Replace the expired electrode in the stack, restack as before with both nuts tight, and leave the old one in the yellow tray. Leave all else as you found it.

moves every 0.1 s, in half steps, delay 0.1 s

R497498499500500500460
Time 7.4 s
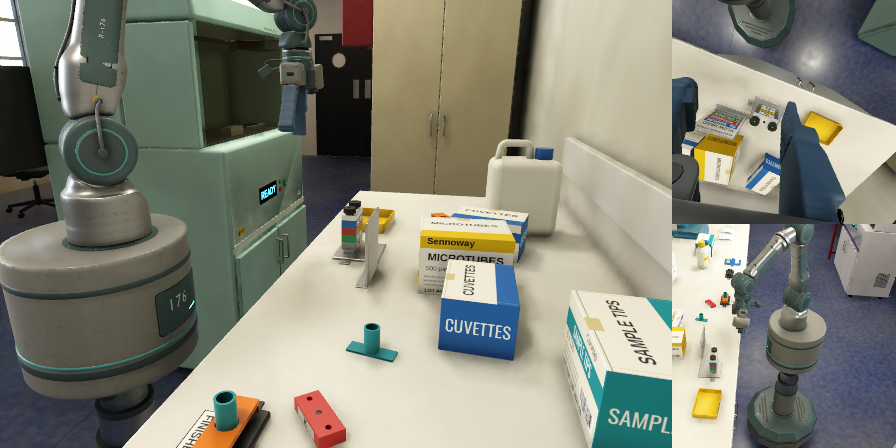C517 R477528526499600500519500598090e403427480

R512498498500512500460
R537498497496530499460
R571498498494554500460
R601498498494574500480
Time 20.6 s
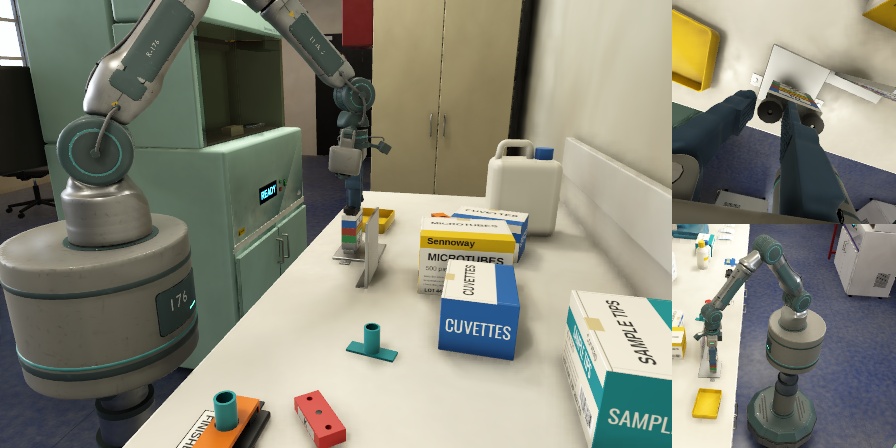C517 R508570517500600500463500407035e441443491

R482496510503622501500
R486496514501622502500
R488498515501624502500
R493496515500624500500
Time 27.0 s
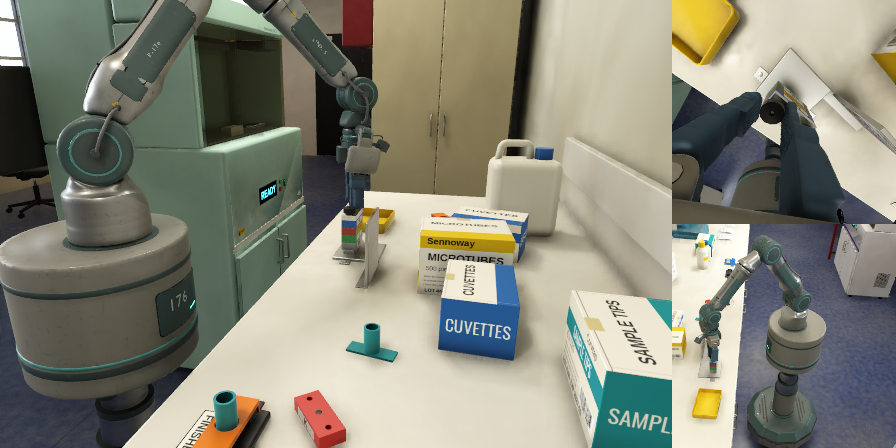C517 R510570517500600500517500401029e442444491

hold
hold
R495496498502518499500
R489496493502544499500
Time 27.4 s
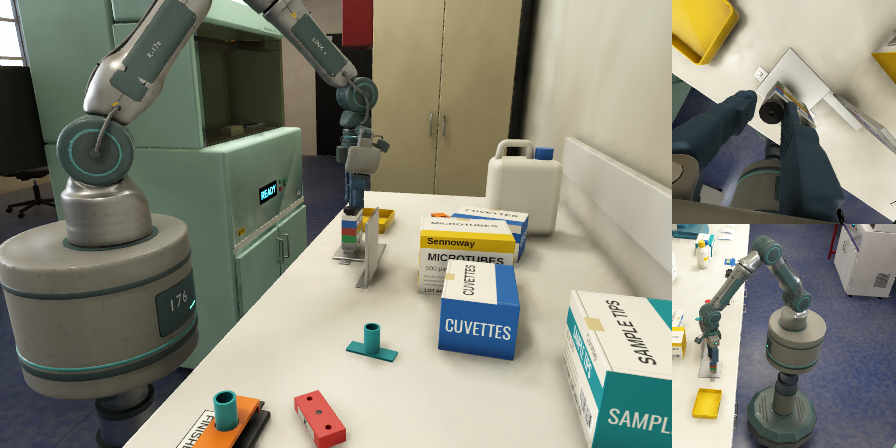C517 R510570517500600500516500401035e442444491

R485496493500576500500
R482498496500600500500
R482498504500616500500
R482496509500622500500
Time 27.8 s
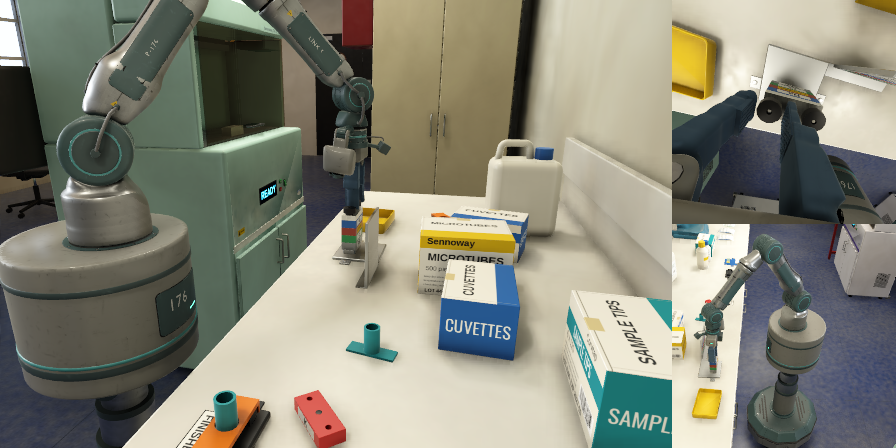C517 R508570517500600500462500408035e441443491

R483496512501624502500
R486496514503624501500
R490498514502622499500
R495498517500622500500
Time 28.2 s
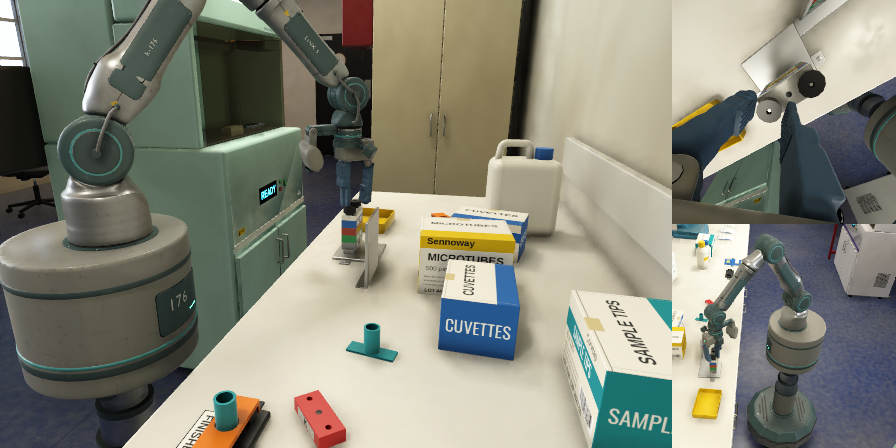C517 R505570520500600500402500478035e439442492

R500498517500622500500
R504498518503624501500
R505496513502624499500
R508496512502622499500
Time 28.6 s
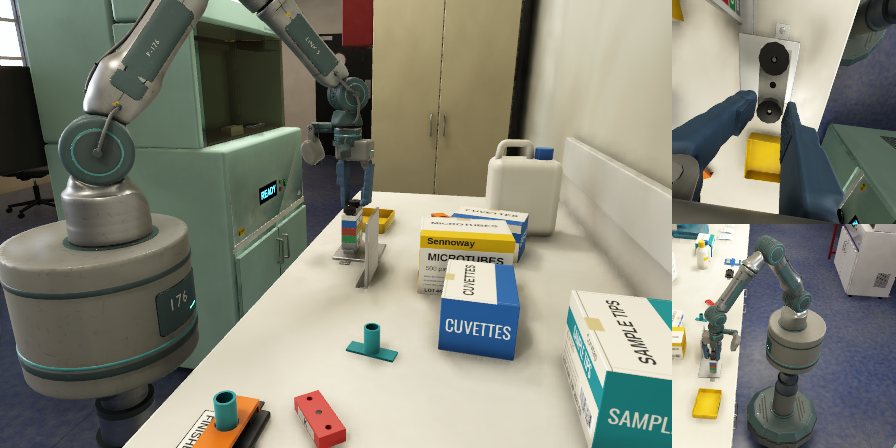C517 R506570523500600500414500550035e440443494

R512496511500622500500
R513498508501622502500
R516498503502624499500
R516498497502624499500
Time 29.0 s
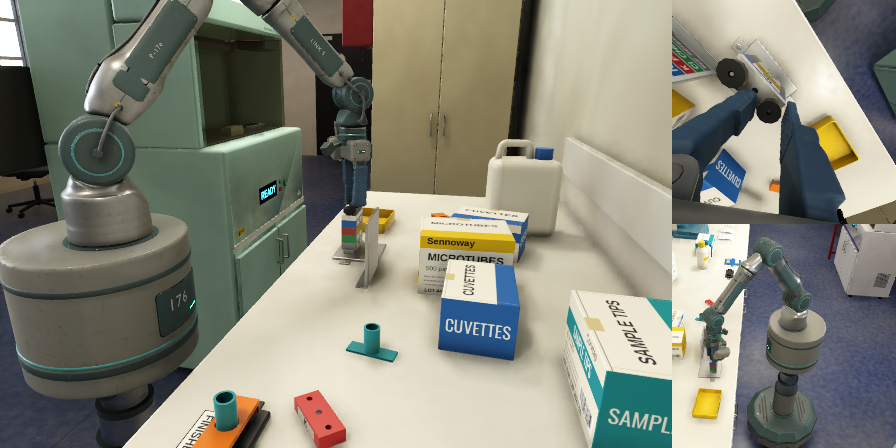C517 R509570525500600500491500600035e442445495

R515496495502622499500
R514496491500622500500
R513498489500622500500
R510498486500622500500
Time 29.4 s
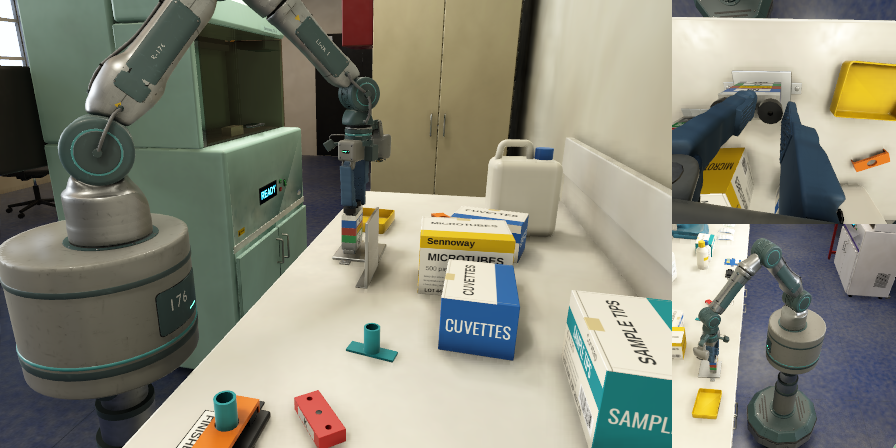C517 R512570524499600500561500579035e444446495

R505498485500610500500
R499496485499588498484
R496496489499556498500
R495496493499526498500
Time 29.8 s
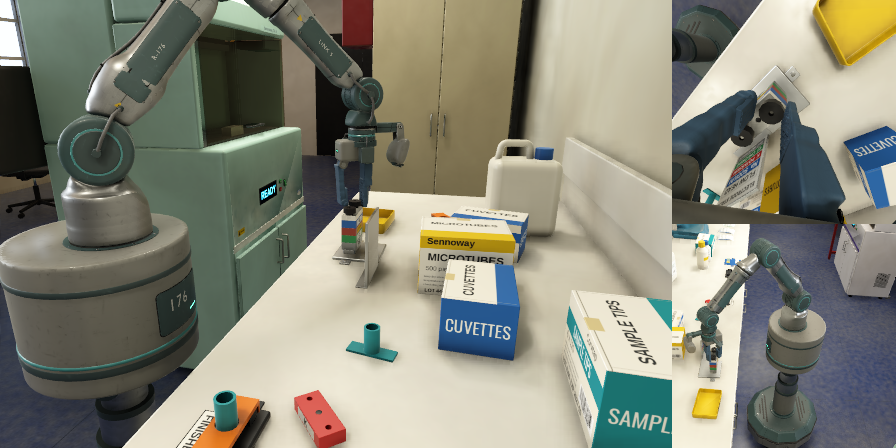C517 R513570522500600500598500522034e445446494

hold
hold
R496496499501484502500
R494496502501458502500
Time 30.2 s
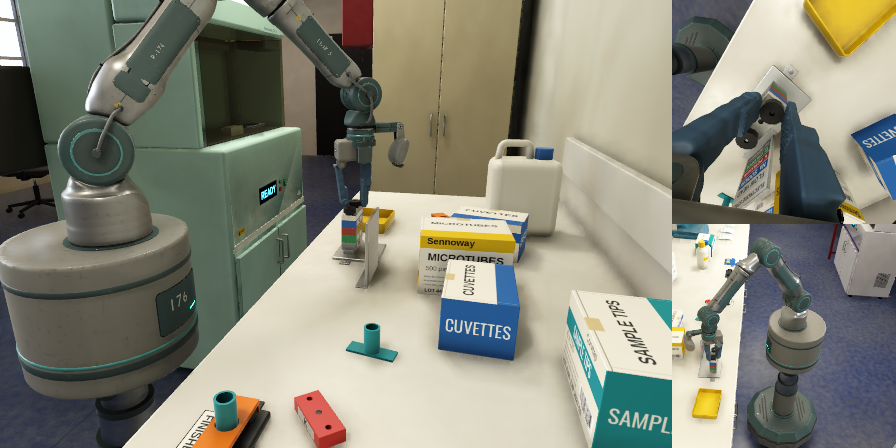C517 R513570522500600500598499518029e444446493

R492496507500426500500
R490496508500398500500
R486496509498382501500
R484496508498376501500
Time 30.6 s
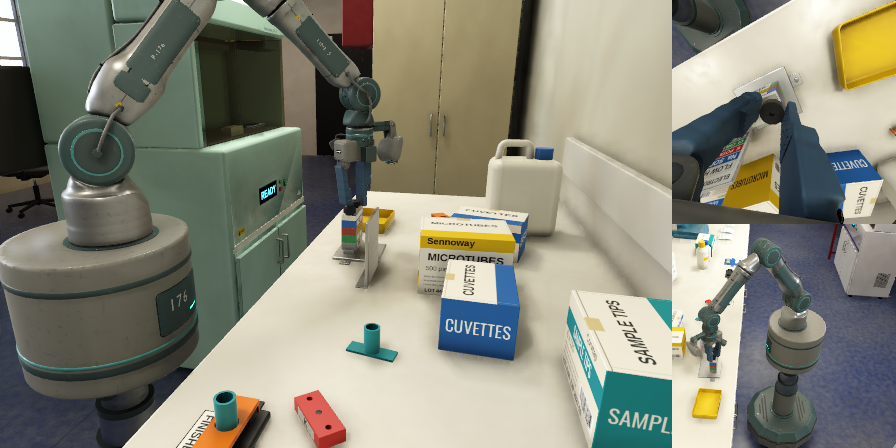C517 R513570523500600500576499565029e444446494

R482496504498376501500
R482496502499376503500
R480496498498376501500
R482494496498378501500
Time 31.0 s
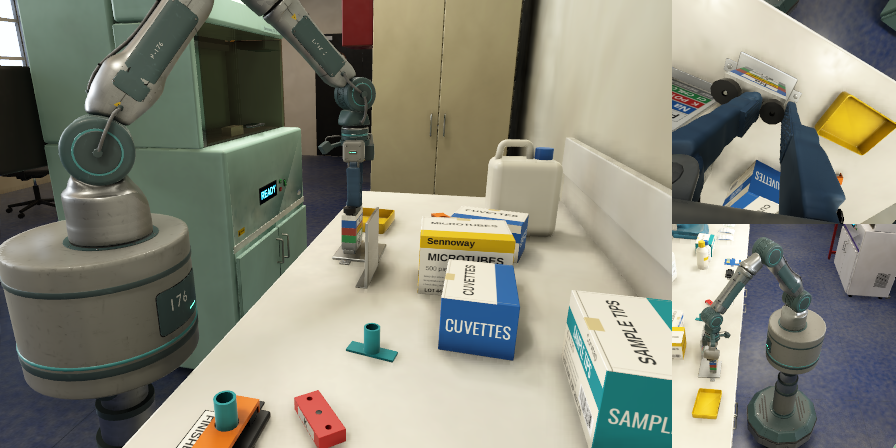C517 R510570525500600501501499600029e442445494

R482494491498378501500
R483494489498378501500
R485494488498378501500
R488494485497378499500
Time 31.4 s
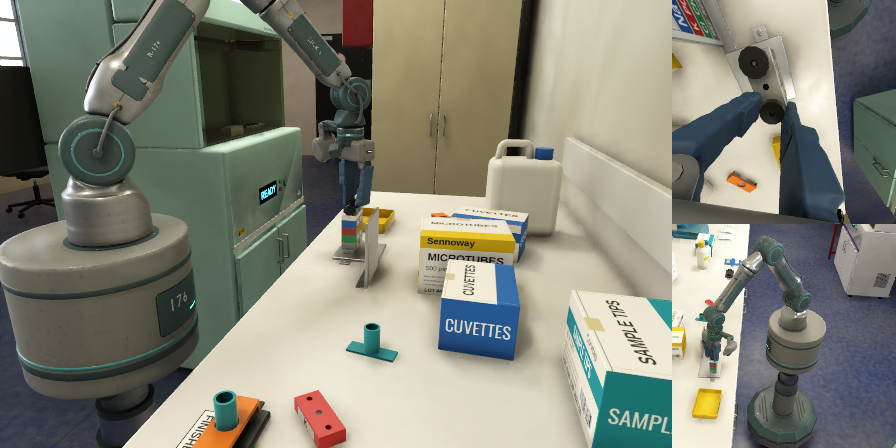C517 R507570523500600501426499567029e441444494

R490494484497376499500
R494494483497376499500
R498494484497378499500
R500494483499378498500
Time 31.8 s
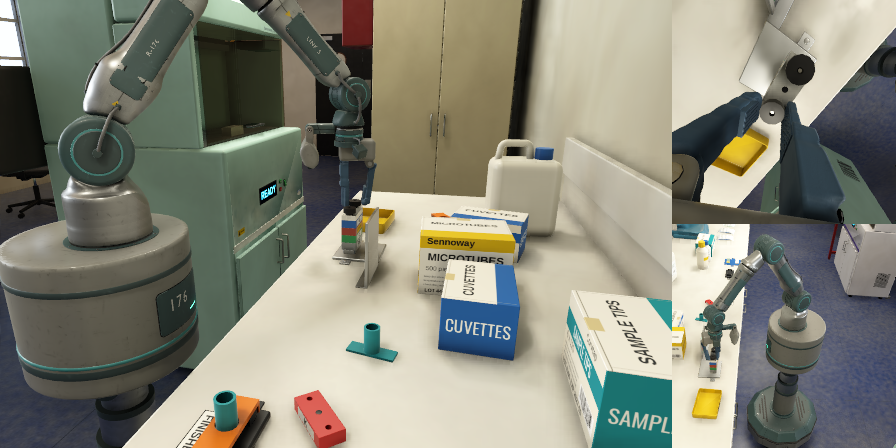C517 R506570520499600501401499488029e440443492

R504494486499378498500
R506494487499376496500
R509492488499376496500
R510492492499376498500
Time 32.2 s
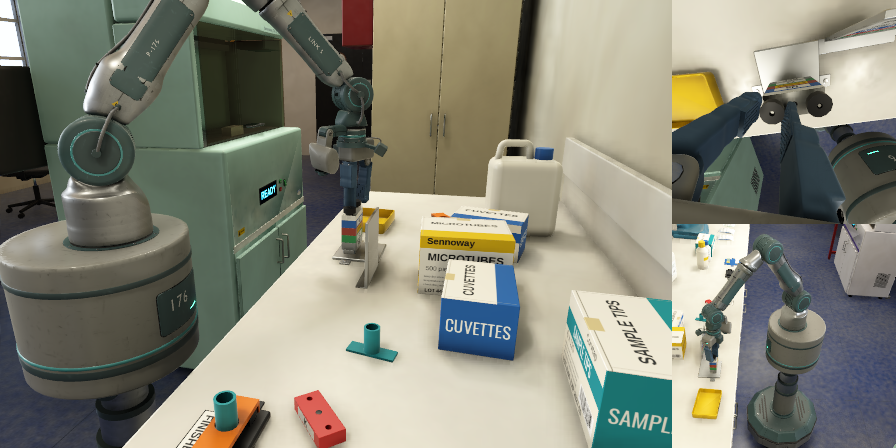C517 R508570518499600500443500418029e441443491

R509492495499390498500
R506492498501412497500
R504494499501444497500
R499498498500474500500
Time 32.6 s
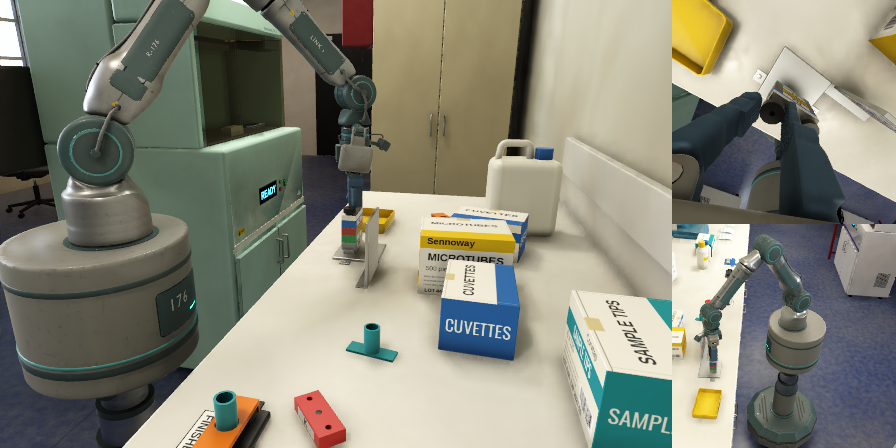C517 R510569517500600500509500400029e441443491

hold
hold
R496484499
R493468492501508502500
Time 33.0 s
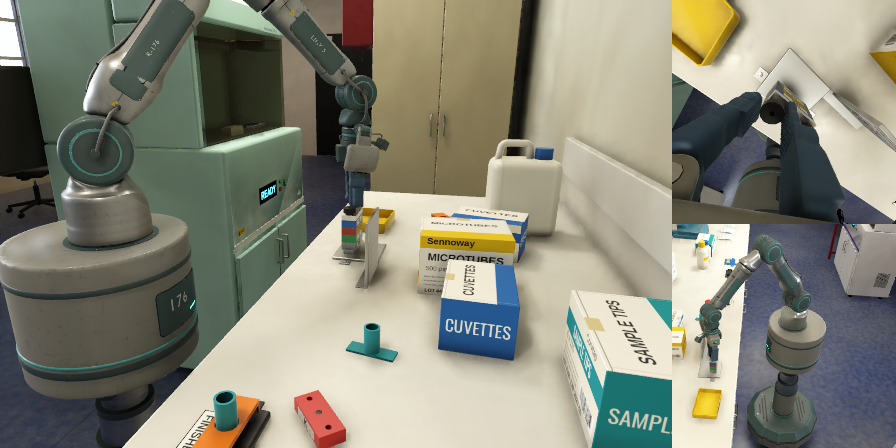C517 R510569517501600500515500401029e441444491

R480456462501544502500
R465458425500586500500
R451472392500612500500
R445488381500618500500
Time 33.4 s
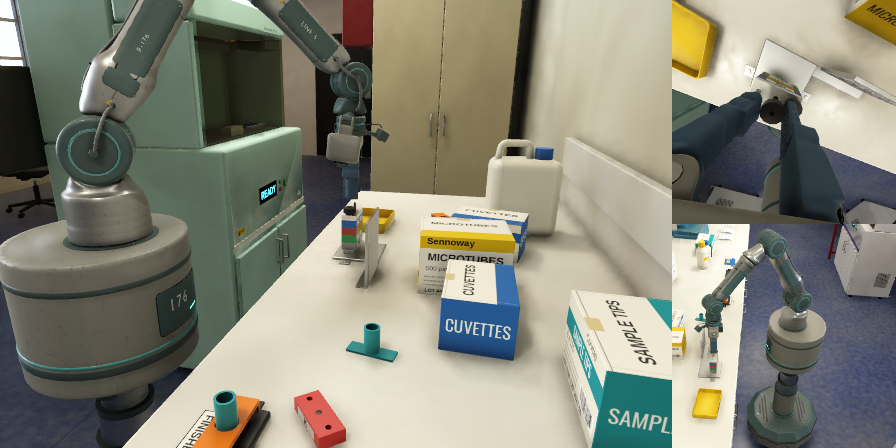C517 R506562508500600501477501403029e436439486

R448512389499620503500
R457536409499620503500
R470568439499620503500
R480594467498618501500
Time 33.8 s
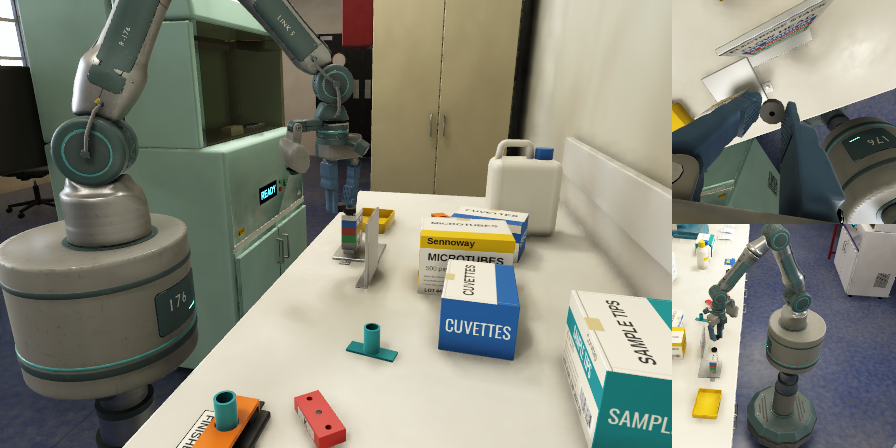C517 R496566488500600501413500451029e429435477

R489612493498614501500
R494614506500600500500
R496596508500564500500
R497572503501526497500
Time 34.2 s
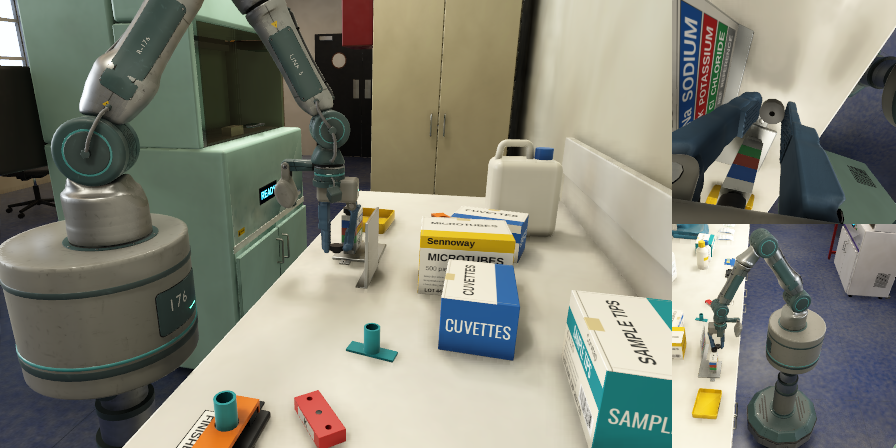C517 R495590487499600500403499525029e446445479

R498542501
R497522499
R497506499500500500500
hold
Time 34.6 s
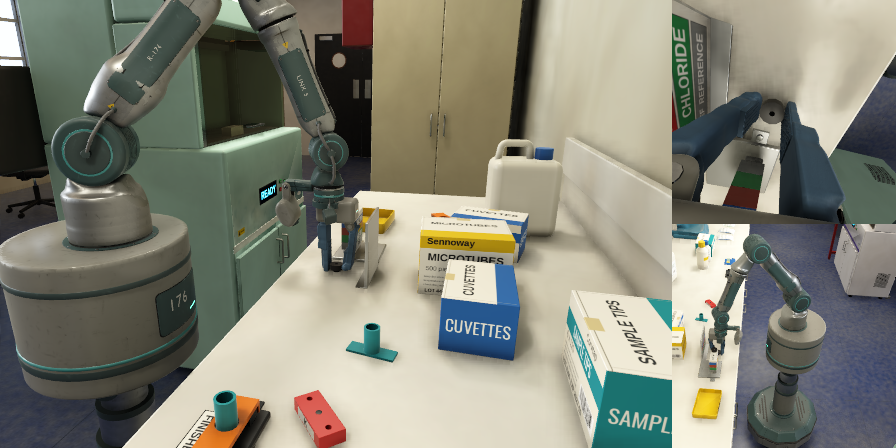C517 R495596487500600500404500527029e450448480

hold
R497500499500500500510
hold
hold
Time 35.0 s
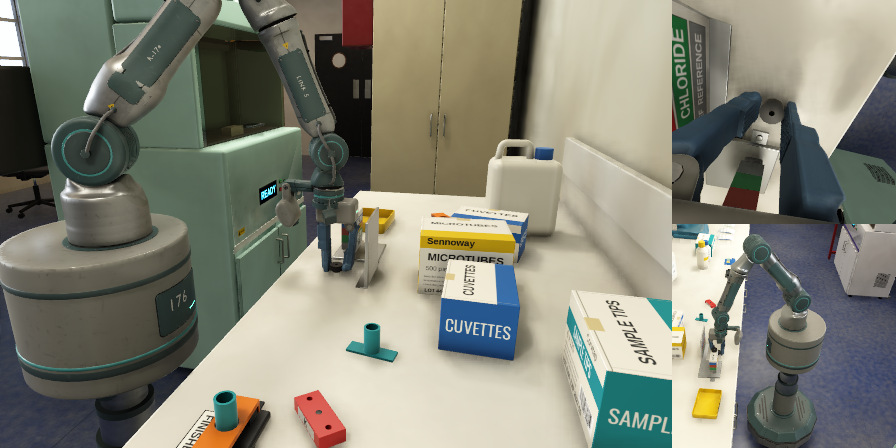C517 R495597487500600500404500527039e451448480

hold
R497496499
R496494499
R492488501
R492466501
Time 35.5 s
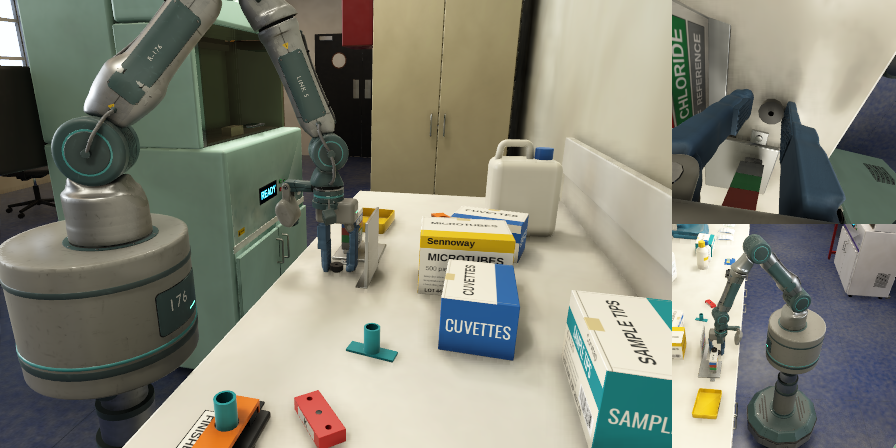C517 R494596487500600500404500527039e450448480

R496444501500508500500
R502428506500548500500
R506428511500592500500
R511428513500620500500
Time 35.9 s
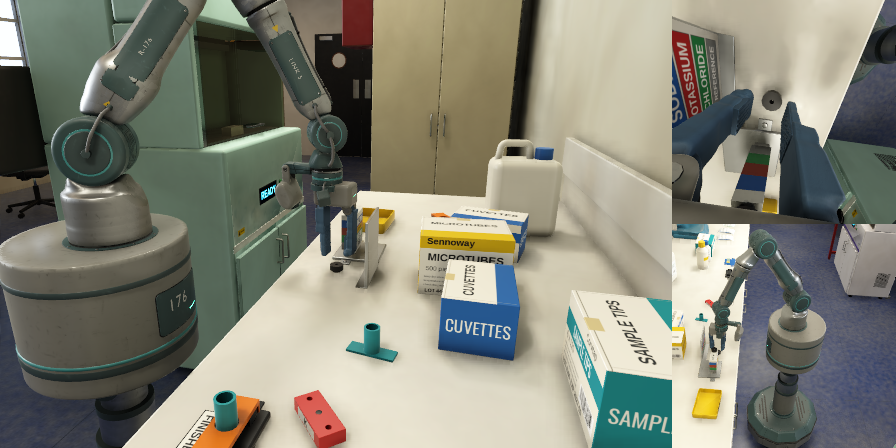C517 R494586488500600500411500546039e444443479

R513430512502626499500
R517432511502626499500
R517436511503626501500
R522442514501626502500
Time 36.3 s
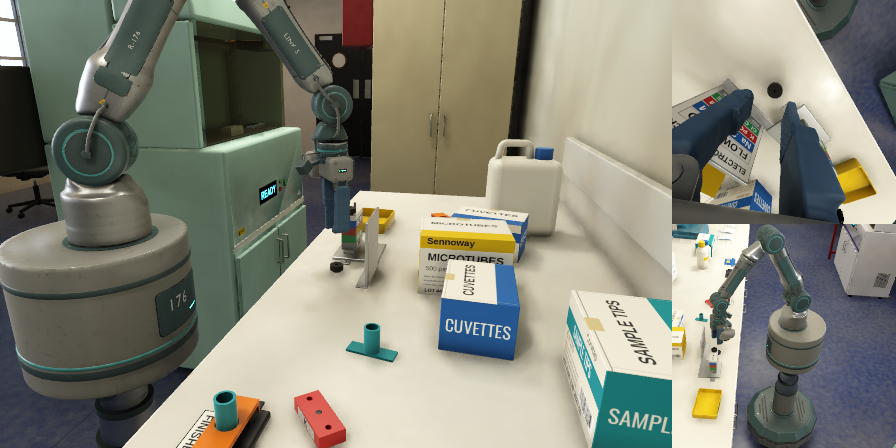C517 R497572490500600500477500597039e435438479

R522450515501626502500
R526460520500626500500
R526468525500626500500
R527478533500626500500
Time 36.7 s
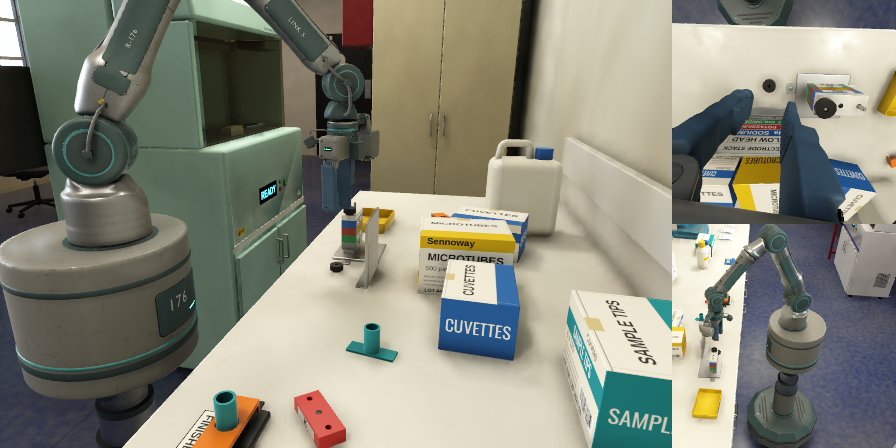C517 R503563494500600500560500580039e432436479

R527488539502626499500
R523498541501626497500
R520506538499624498500
R512514528500618500500
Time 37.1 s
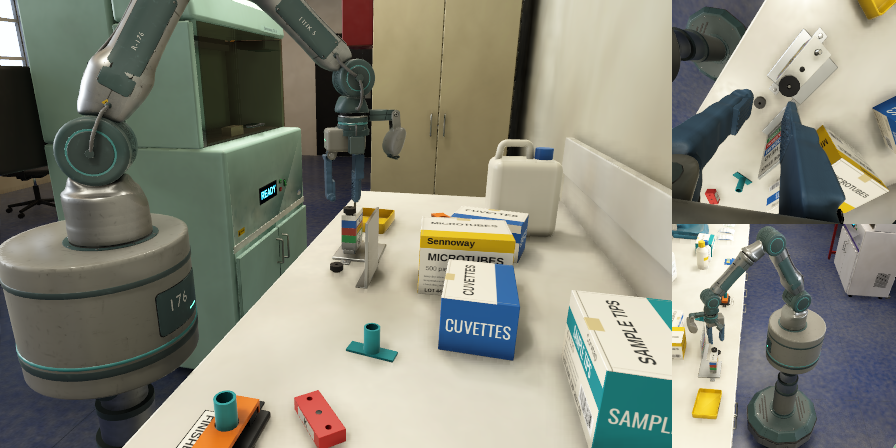C517 R508562502500600500600500505039e435438482

R504522518502604499500
R498530507502566499500
R496534501
R496528499500504500500
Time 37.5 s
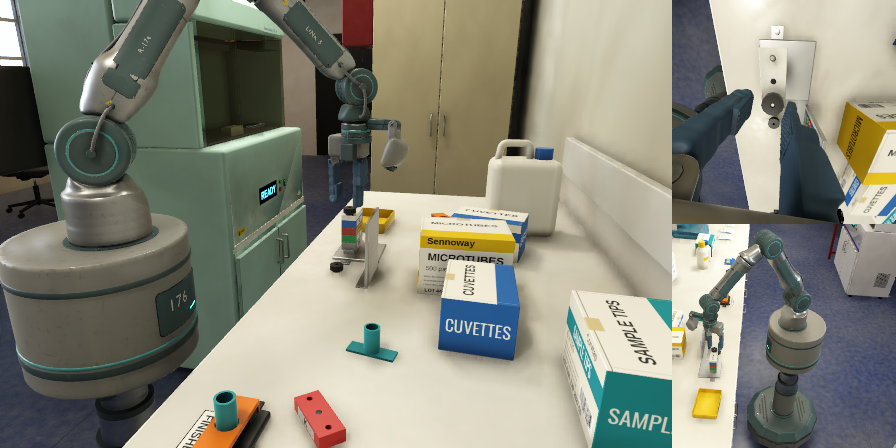C517 R509567505500600500586500448039e439441485

R496516501500500500480
hold
R494500500
hold
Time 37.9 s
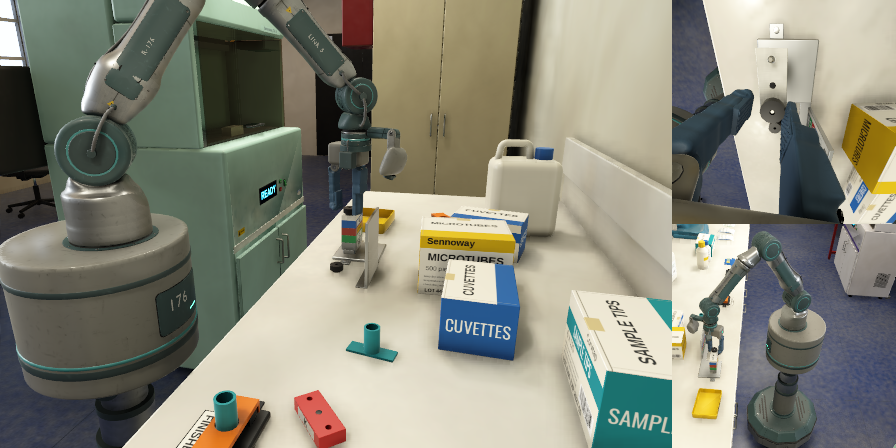C517 R509570505500600500585500448028e441442486

hold
hold
hold
R496498501500472500500
R499498504500442500500
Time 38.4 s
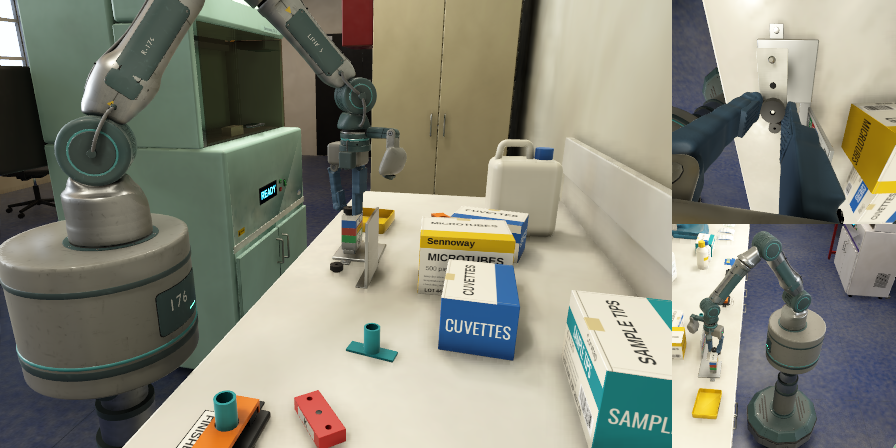C517 R509570506500600500585500448028e441442486

R500498511500408500500
R496498514500386500500
R495498515500374500500
R490498514500372500500
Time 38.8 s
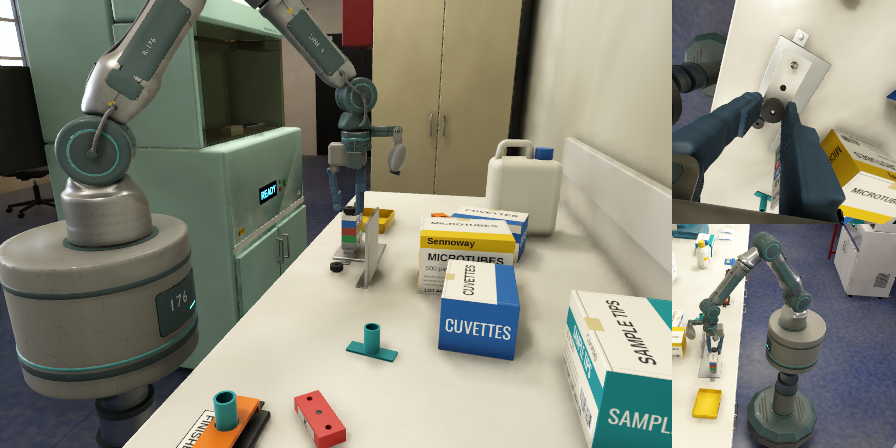C517 R510570507500600500600500500028e441442487

R488498513500372500500
R483498512500372500500
R480498509500372500500
R479498505501372502500
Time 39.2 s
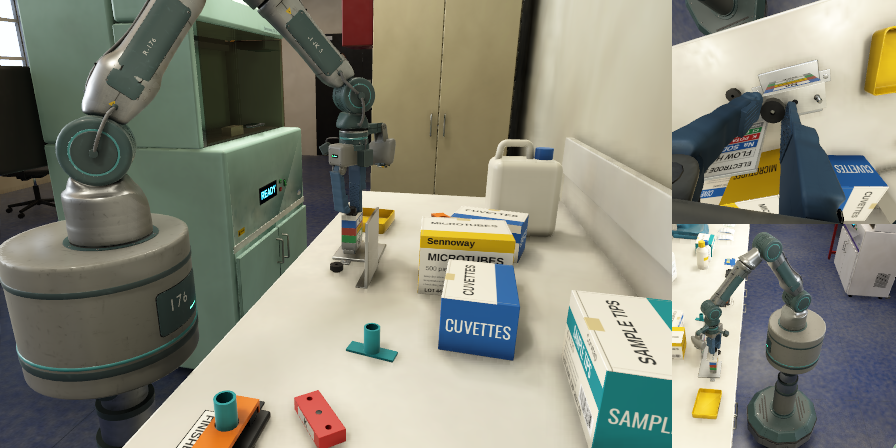C517 R509570510501600500563500578028e440442488

R477498502499372503500
R476498498499374503500
R477498495498374501500
R478498491498372501500
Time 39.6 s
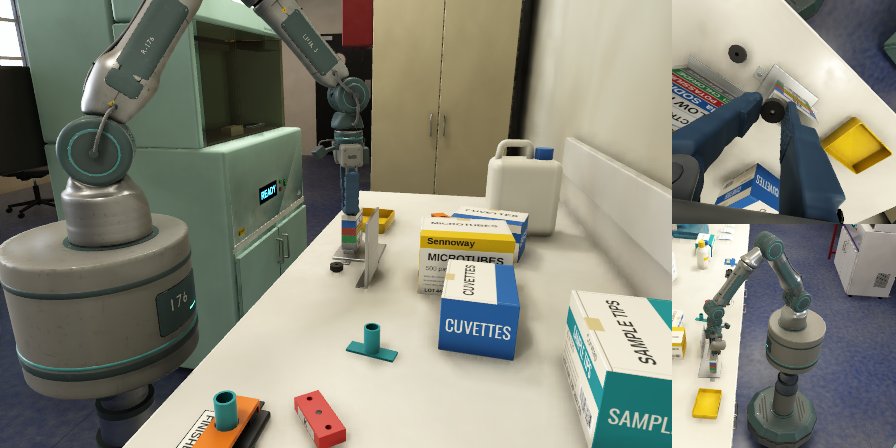C517 R506570511501600501480499598028e439441488

R481498488498372501500
R484498484496372501500
R488498483496372499500
R489498481497372499500
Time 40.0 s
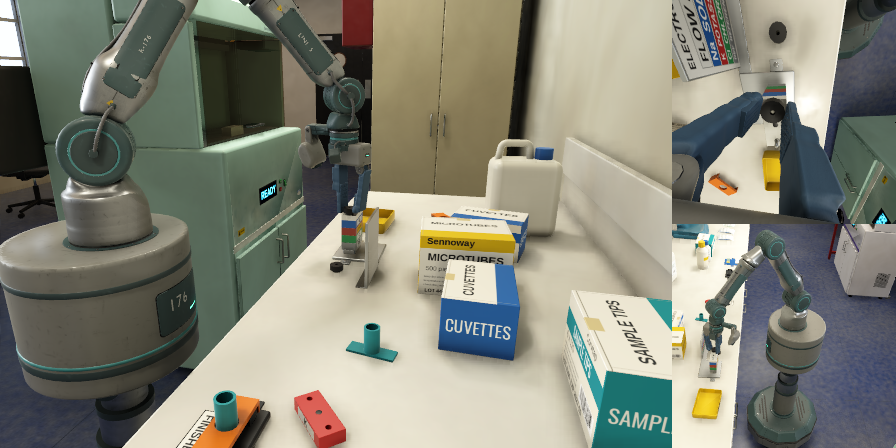C517 R503570509500600501412499548028e437440487

R493498481497372499500
R498498482497372499500
R500498483497372499500
R505498483497372499500
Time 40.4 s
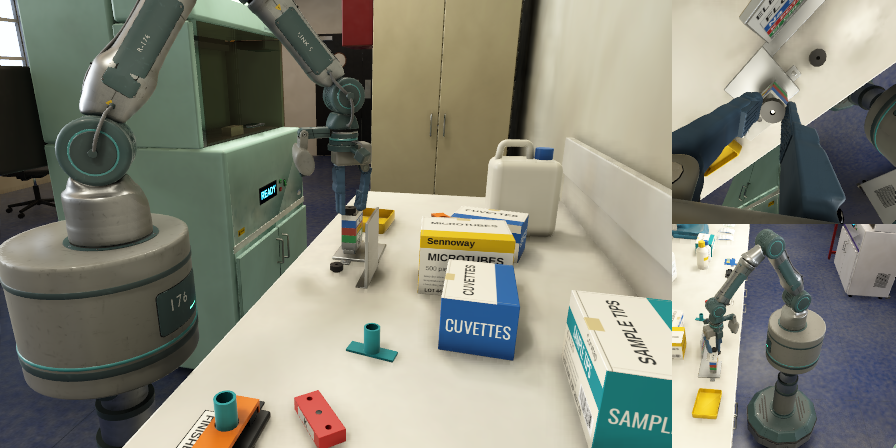C517 R503570506500600501407500462028e437440486

R508498487499372498500
R509498490499376498500
R508498493499394498500
R505498496499418498510
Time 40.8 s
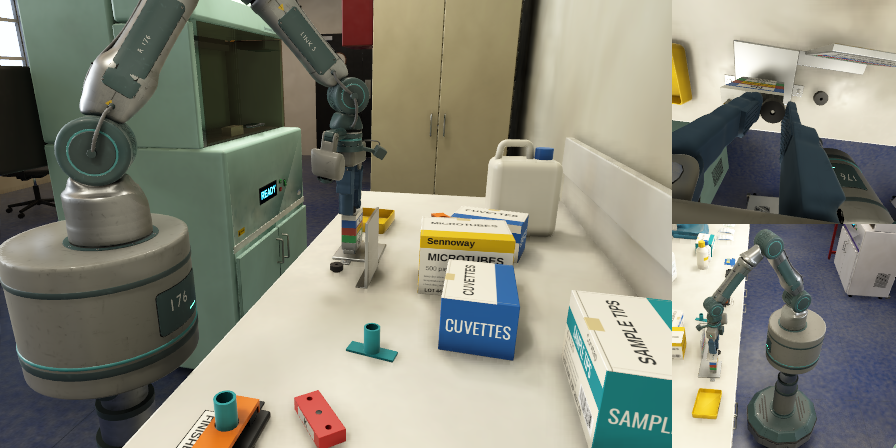C517 R505570504499600500469500405028e438440485

R501498497499452498500
hold
hold
R497496499502504499500
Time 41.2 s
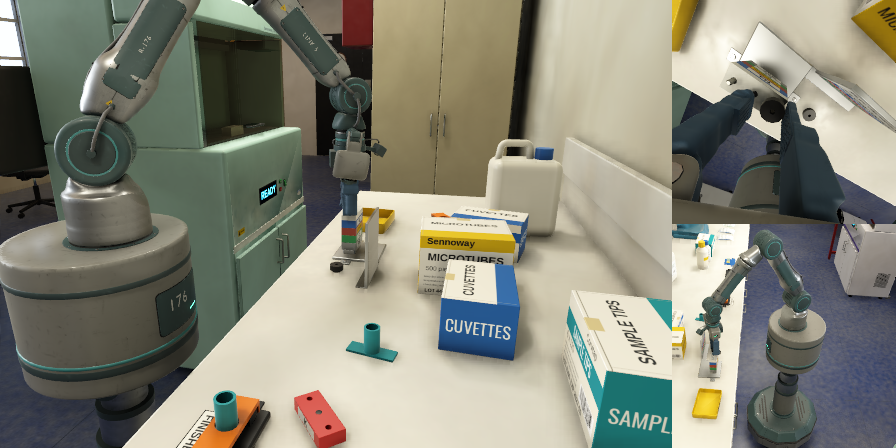C517 R506570504500600500507500400038e439441485

R494496496502526499500
R491496493500554500500
R485498495500586500500
R483498500500608500500
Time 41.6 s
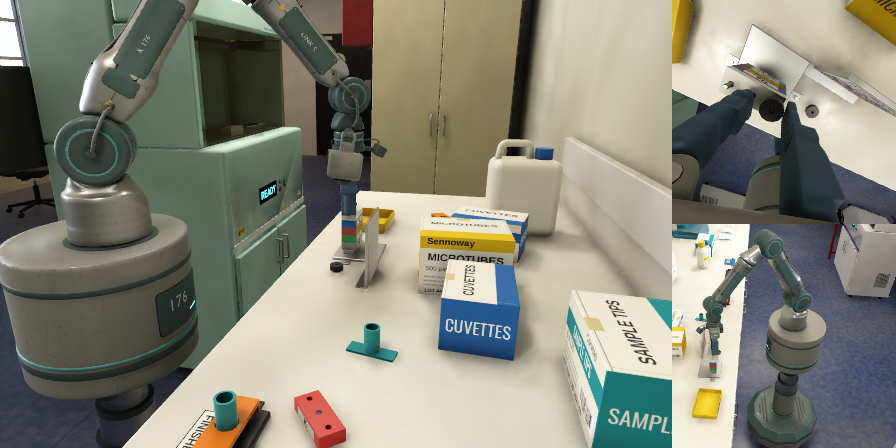C517 R505570503500600500490500401038e438440484

R481498507500620500500
R483498512500622500500
R486498515500624500500
R491496516500624500500
